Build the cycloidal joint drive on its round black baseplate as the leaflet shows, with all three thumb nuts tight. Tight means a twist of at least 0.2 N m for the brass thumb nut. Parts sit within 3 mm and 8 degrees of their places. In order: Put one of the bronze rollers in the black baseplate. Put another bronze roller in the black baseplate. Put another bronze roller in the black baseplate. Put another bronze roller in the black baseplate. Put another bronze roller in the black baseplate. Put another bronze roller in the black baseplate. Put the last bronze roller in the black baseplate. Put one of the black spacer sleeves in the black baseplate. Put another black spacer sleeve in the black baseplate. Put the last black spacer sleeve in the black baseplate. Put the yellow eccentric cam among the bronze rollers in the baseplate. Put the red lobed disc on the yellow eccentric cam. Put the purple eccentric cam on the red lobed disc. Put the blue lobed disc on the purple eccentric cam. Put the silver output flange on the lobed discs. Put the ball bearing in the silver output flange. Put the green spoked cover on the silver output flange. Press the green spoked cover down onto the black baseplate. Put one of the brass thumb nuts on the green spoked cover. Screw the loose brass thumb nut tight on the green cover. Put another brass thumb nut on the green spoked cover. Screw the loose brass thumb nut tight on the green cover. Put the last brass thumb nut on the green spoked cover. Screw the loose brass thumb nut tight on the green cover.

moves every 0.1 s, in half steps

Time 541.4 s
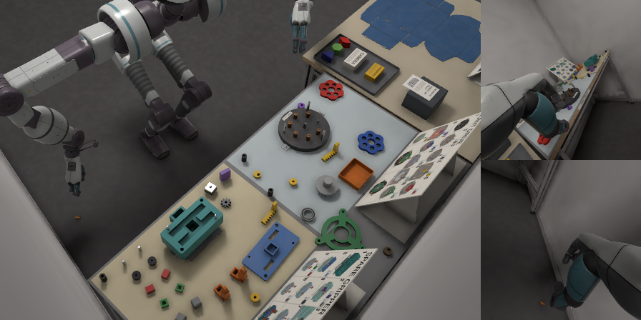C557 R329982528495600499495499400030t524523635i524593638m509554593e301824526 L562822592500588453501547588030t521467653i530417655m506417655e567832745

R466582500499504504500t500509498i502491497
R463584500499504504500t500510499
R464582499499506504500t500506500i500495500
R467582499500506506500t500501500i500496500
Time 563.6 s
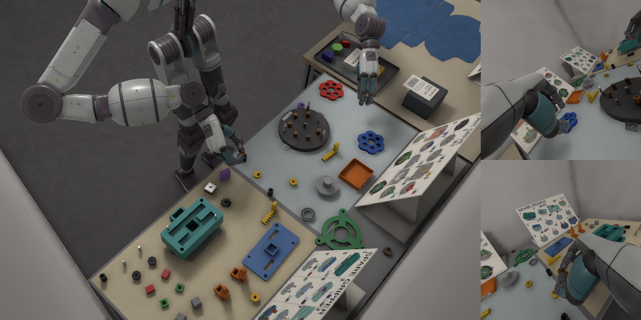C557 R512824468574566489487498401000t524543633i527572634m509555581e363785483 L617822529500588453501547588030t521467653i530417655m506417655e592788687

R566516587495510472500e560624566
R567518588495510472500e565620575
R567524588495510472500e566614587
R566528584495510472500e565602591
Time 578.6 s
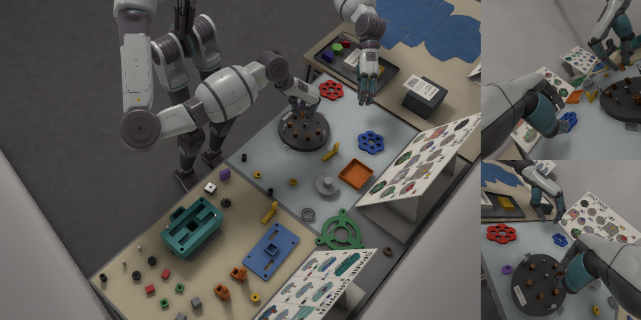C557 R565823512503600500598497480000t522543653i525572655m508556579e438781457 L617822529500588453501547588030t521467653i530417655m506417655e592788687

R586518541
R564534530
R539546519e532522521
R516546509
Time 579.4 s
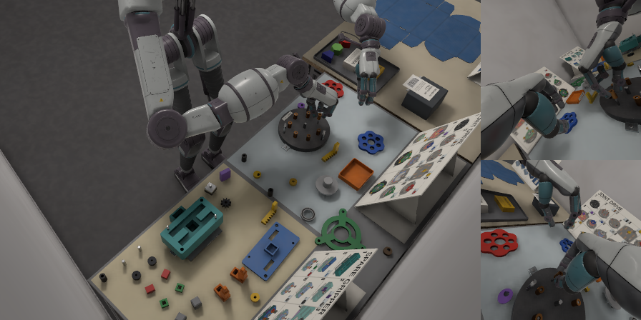C557 R580833519504600500598496480000t522543653i525572655m508556579e453789464 L617822529500588453501547588030t521467653i530417655m506417655e592788687

hold
R498504499
R498506499
R498510499
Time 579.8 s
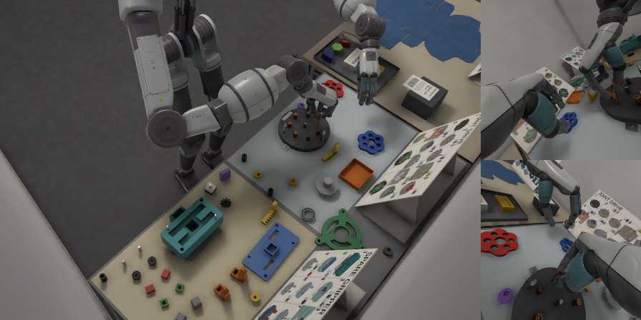C557 R580834518504600500598496480000t522543653i525572655m508556579e452789464 L617822529500588453501547588030t521467653i530417655m506417655e592788687

R500510500
R501512498
R501510498t502508498
hold
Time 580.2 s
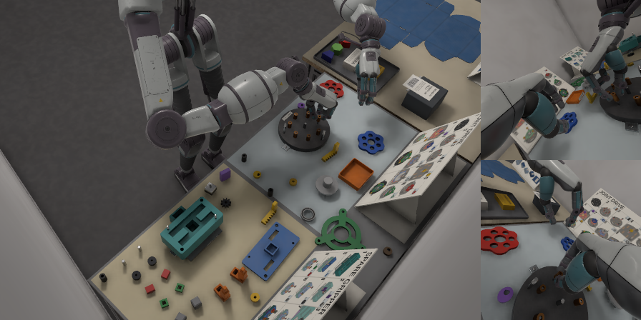C557 R580836518504600500598496480000t522543653i525572655m508556579e452790464 L617822529500588453501547588030t521467653i530417655m506417655e592788687

R500502500
hold
hold
R500506500
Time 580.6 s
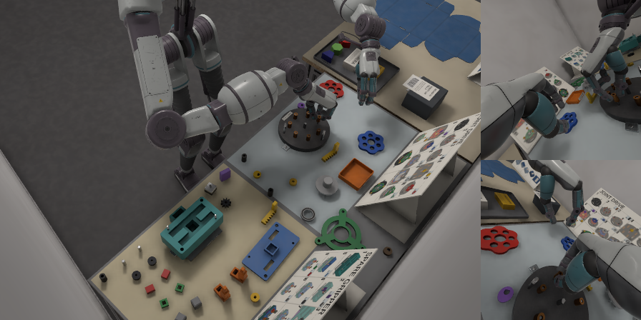C557 R580837518504600500598496480000t522543653i525572655m508556579e452790464 L617822529500588453501547588030t521467653i530417655m506417655e592788687

R500512500
R500518500
R500516500
R499514502
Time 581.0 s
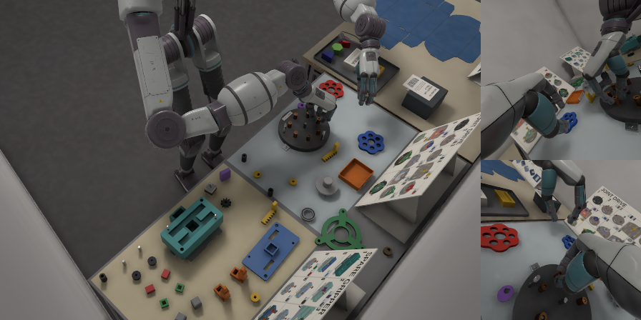C557 R580840518504600500598496480000t522543653i525572655m508556579e451791465 L617822529500588453501547588030t521467653i530417655m506417655e592788687

R499508502
R500504500
hold
R500502500
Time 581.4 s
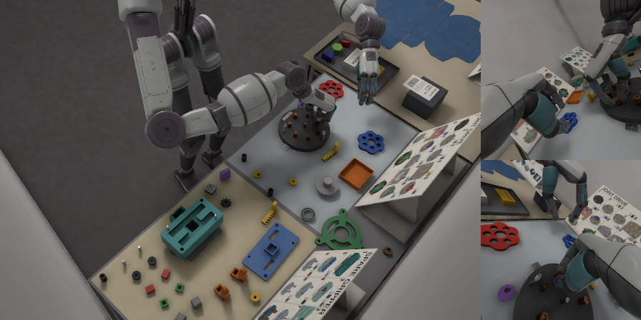C557 R580841518504600500598496480000t522543653i525572655m508556579e451792466 L617822529500588453501547588030t521467653i530417655m506417655e592788687

hold
hold
hold
Rt501504499i500496499
Rt500499500i500499500
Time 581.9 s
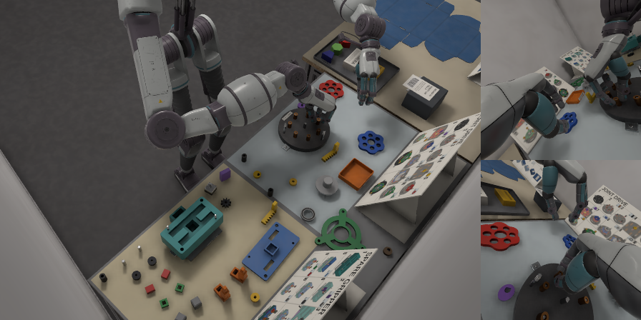C557 R580841518504600500598496480000t522543653i525572655m508556579e451792466 L617822529500588453501547588030t521467653i530417655m506417655e592788687

Ri500501500
hold
Rt500499500i500501500
Ri500501500
Rt500495500i499506500m500500501
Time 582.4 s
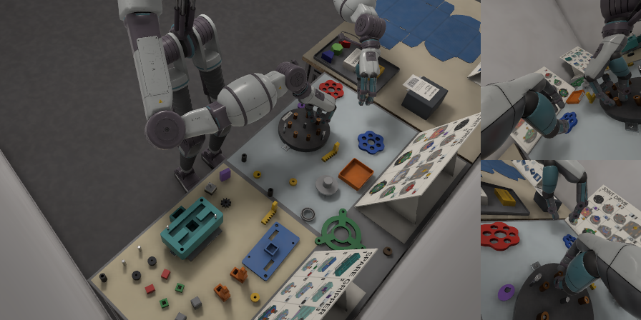C557 R580841518504600500598496480004t522541653i525575655m508556579e451792466 L617822529500588453501547588030t521467653i530417655m506417655e592788687

Rt500492500i499509500m500501504
Ri499508500m500499505
Ri499504500m500499509
Rm500500506
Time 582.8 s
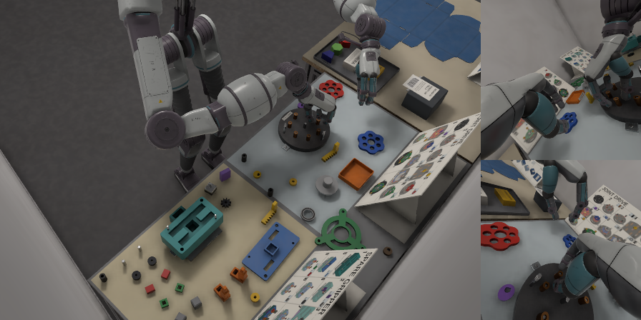C557 R580841518504600500598496480015t522533653i523583655m509554587e451792466 L617822529500588453501547588030t521467653i530417655m506417655e592788687

Rm500502505
R500492500t499499500m500500503
R500478500m500500502
R500460500m500500502e509478486
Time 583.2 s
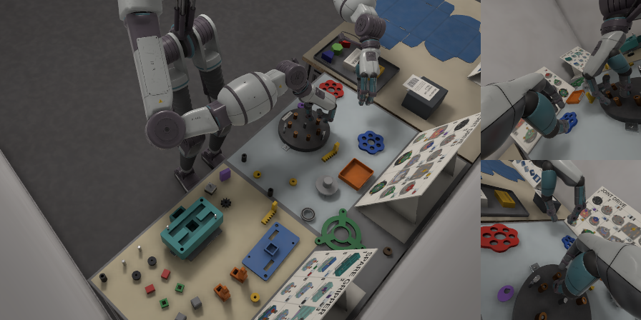C557 R580838518504600500598496480016t521533653i523583655m509555591e451791465 L617822529500588453501547588030t521467653i530417655m506417655e592788687

R498446499m500500502
R485440490500498500500
R460444477500496500500m500499501
R436458462500496500500m500499501
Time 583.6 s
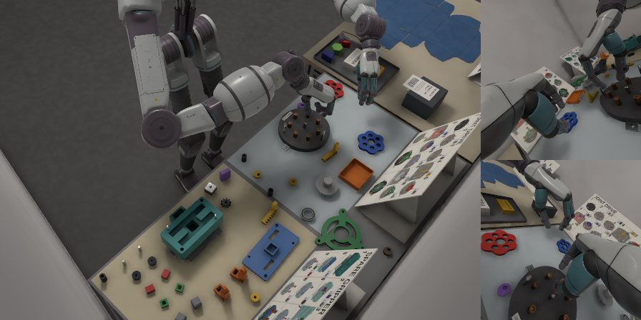C557 R574826515504600499598496482016t521533653i523583655m509555592e449785461 L617822529500588452501548588030t521467653i530417655m506417655e592788687

R419474450502496501500e412462465
R411490444500494503500e396460468
R408498441500494503500e388462474
R409502444502494501500e384462483
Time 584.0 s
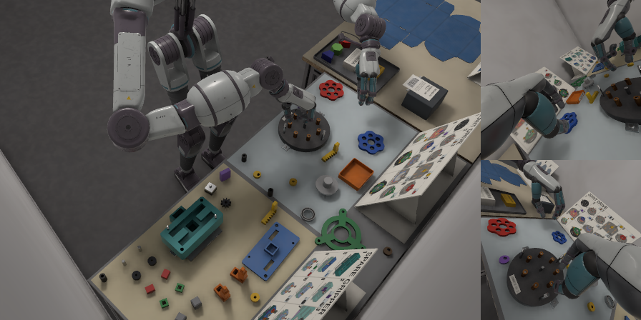C557 R558824505504600499599496485016t521533653i523583655m509554593e428778455 L617822529500588452501548588030t521467653i530417655m506417655e592788687

R409502444502494501500e383458488
R409498444e384452492
R409502444502496501500e386450499
R409502444502494501500e387446504
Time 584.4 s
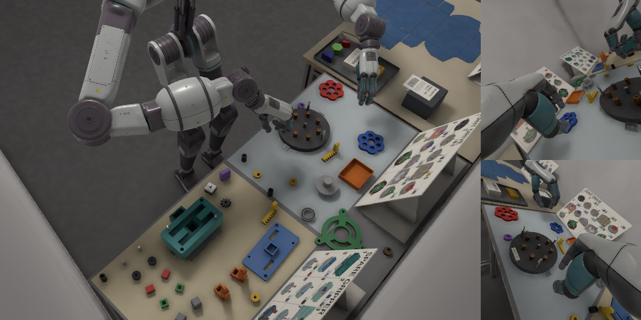C557 R537824492504600500599496489016t521533653i523583655m509554593e404769453 L617822529500588452501548588030t521467653i530417655m506417655e592788687

R410504443500494500500e390444510
R411514444500496500500e396446515
R416522448500496503500
R429532456500496503500
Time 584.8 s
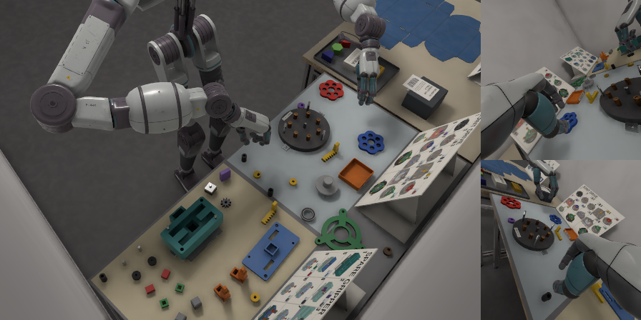C557 R518827481503600500600497493016t521533653i523583655m509554593e382758456 L617821529500588452501548588030t521467653i530417655m506417655e592788687

R447544466502496501500
R467548477
R483544489500498500500
R495532496
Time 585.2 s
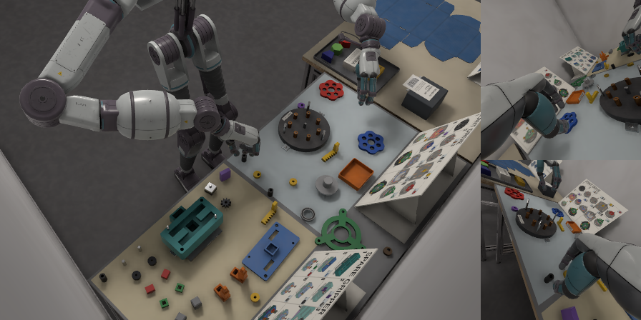C557 R512837477503600500600497495016t521533653i523583655m509554593e374756459 L617822529500588453501547588030t521467653i530417655m506417655e592788687

hold
R500502500
hold
hold
R501506508
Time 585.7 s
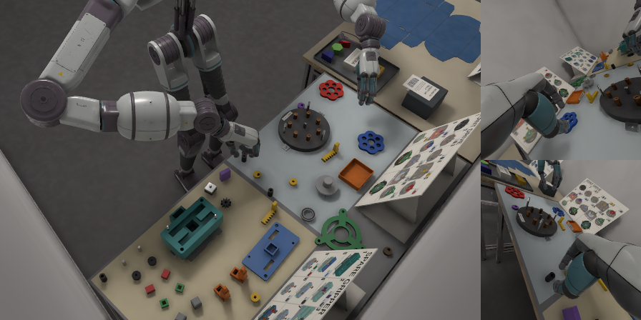C557 R512837477503600500600497495016t521533653i523583655m509554593e374756459 L617822529500588453501547588030t521467653i530417655m506417655e592788687

R503510515
R501514517
R499516510
R499518504
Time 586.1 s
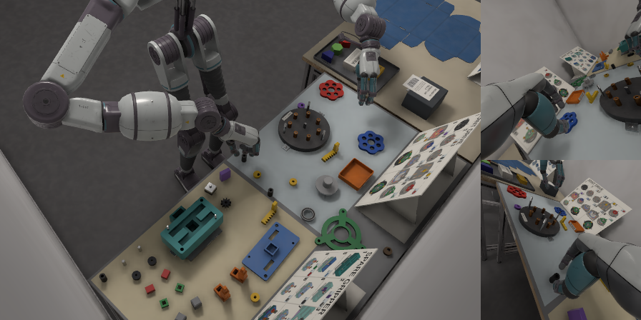C557 R512840480503600500600497495016t521533653i523583655m509554593e375758460 L617822529500588453501547588030t521467653i530417655m506417655e592788687

R500520500
R500516500
R500514500
R500508500
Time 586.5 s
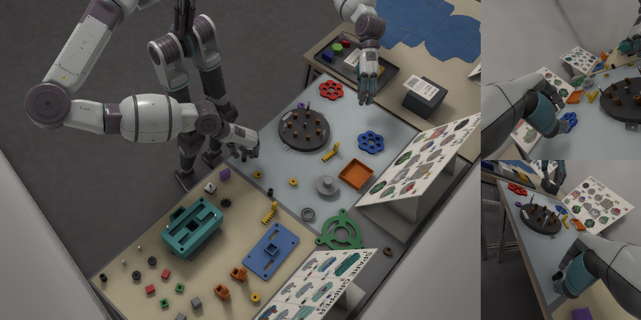C557 R512843480503600500600497495016t521533653i523583655m509554593e375760460 L617822529500588453501547588030t521467653i530417655m506417655e592788687

R500506500
hold
hold
hold
Rt500503500i500496500
